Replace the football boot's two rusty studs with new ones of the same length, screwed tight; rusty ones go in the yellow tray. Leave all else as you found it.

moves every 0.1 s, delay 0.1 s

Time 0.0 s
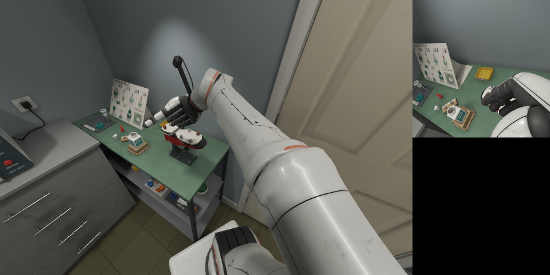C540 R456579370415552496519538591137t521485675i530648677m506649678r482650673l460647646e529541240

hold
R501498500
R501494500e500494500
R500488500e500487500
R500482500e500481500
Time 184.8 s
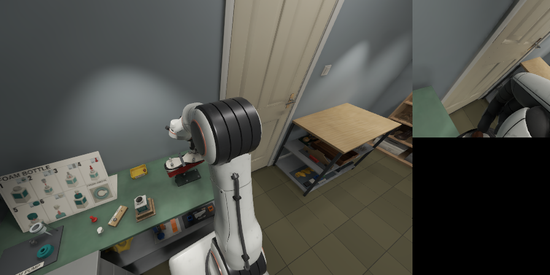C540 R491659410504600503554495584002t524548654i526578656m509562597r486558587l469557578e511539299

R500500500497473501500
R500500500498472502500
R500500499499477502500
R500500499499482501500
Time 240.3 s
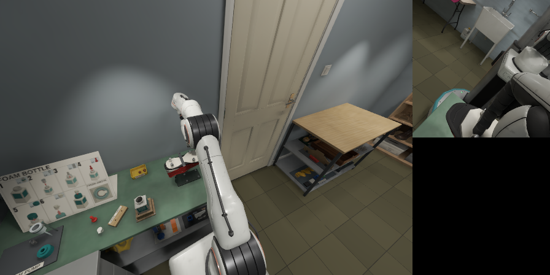C540 R489656409504600496538495408002t522550676i524580678m509564589r485561579l469559572e500574344

R501500501500535502500
R501499501499526502500t501510497i501489496
R501499500500513501500t500501500i500499500
R500497500t500499500i500501500
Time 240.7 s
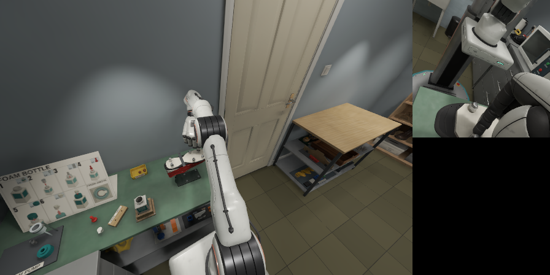C540 R489656409501600494501494400003t522549676i523581679m509564589r485561579l469559572e505576347

R500495499t500498500i500501500
R500495499501500501500t500498499i500501499
R501496499t500497500i500501500
Rt500492500i499510499m500500503r500499502l500499502
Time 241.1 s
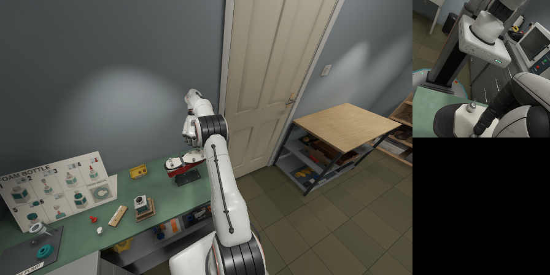C540 R489655409500600495501495400006t522546676i523583678m509564589r485561579l469559572e506575346

Rt500489501i498513500m500498510r500500506l501497507
Rt500492501m500499507r500498505l501498505
Rt500497501m500497507r500497509l502497505
Rm499498506l501498504
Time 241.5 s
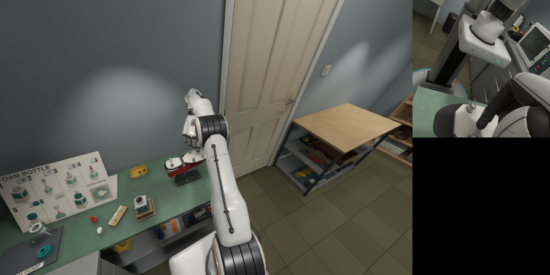C540 R489655409500600495501495400022t521536677i522596678m509562598r486559587l469556578e506575346

Rr500501505l501498504
Rm500500503r500500503
R501499498m500501503l501500502
Rr500499502
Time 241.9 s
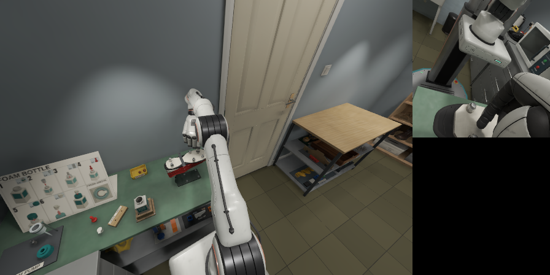C540 R489655409500600495501495400021t522537677i522597678m509560603r486558592l470554583e506575346

Rm500501502l500501502
R500499499500499500500m500501502
R501499499500487500500m500501501
R501500499501473500500
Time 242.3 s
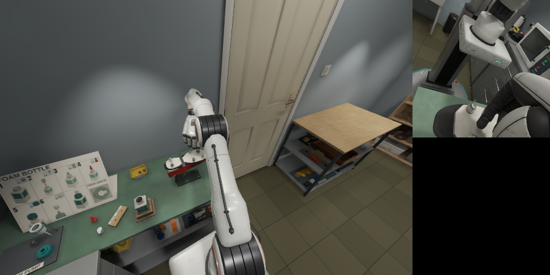C540 R489655409500600495508495400021t522537677i522597678m509561605r486557594l469555585e505575346

R499500498500463499500
R500499498499458498500
R500499498499455498500
R501499499499454499500
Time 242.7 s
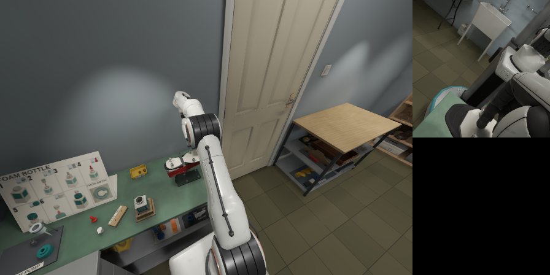C540 R489655409503600496562495422021t522537677i522597678m509562605r486557594l469555585e498569340

R500498498500454499500
R501498498501456499500
R501498499501456499500
R500499499500457499500
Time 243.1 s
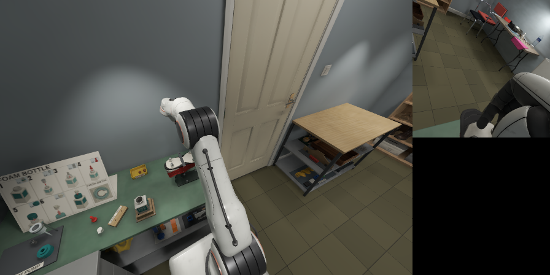C540 R490655409505600499597494478021t522537677i522597678m509562605r486557594l469555585e496556326

R500500499500457500500
R501501499501458500500t500503500i500496500
R501502498501459500500t500509500i500491500
R500503498501461500500t500513500i501486500
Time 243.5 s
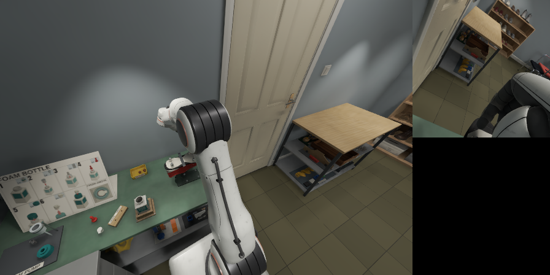C540 R490656410506600502592494539016t522540677i522593679m509562605r486557594l469555585e502545311

R500502499501464501500t500503499i500495499
R502503498500469501500t500513496i502486496m500500498r500500498l501501498
R502503498501481500500t501524492i504477491m500499495r500500496l501501496
R501501498501493500500t502534488i506469487m500500495r500500496
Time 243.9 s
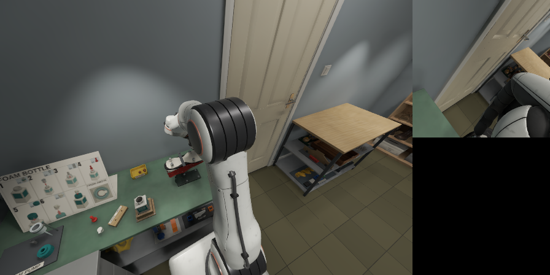C540 R489656410504600504567494574001t523549676i523581677m509562603r486557592l470556583e508540301

Rt502532488m500500495r500500496l501501496
R502501499m500500495r500500496l501501497
Rm500500496r500501496l501501497
Rm500500496r500501496l500501497
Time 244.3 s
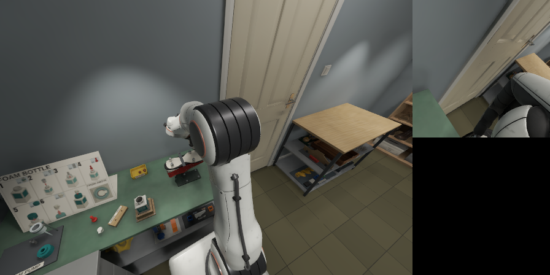C540 R489656410503600505566494575000t523550676i523581677m509562597r486558587l470557578e509539300

R502501499500501500500m500500496r500501496l500501497
R502501499500511500500
R502501499500522500500m500500496r500501496l500501497
R502501499500531499500
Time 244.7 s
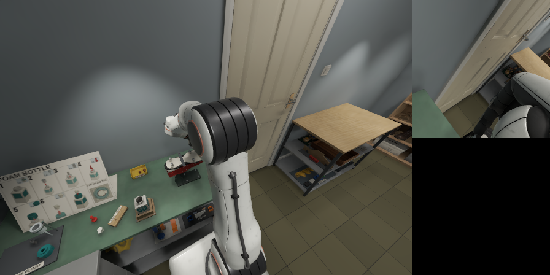C540 R489656410504600504577494564000t523550676i523580677m509562592r486559582l469558574e506541303

R501501499500535499500m500501497r499501497l500501498
R501502499499538499500
R502501499499538500500t502531487m500502498r499502499
R501501499499539500500
